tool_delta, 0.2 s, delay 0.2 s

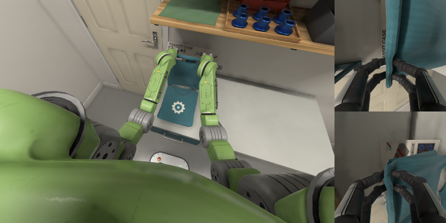R 245 507 620, 23 48 85, -13 88 -46, 4, tips 17 -12 145, 18 7 142, -18 9 144, -18 -10 144. L 47 506 675, 23 48 85, -13 88 -46, 3, tips 19 8 143, 18 -11 145, -18 -12 146, -18 8 143. Base. Camera 827, 0 90 44, 100 0 0

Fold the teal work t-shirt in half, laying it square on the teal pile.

R500527490496500500496t501526485i500468479m500466478r500536476 L500528489496500500497t499479488i500536476m500538475r500467479 B500500500
